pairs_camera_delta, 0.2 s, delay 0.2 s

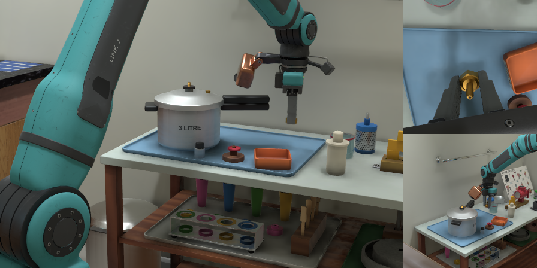R 227 -41 1629, -1 96 27, -18 26 -95, 25. Camera 488, 1 -96 -27

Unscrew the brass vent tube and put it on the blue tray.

position x=+5 y=+66 z=+17 rotation rx=+0.2 ry=-14.0 rz=-3.7 grip=-4
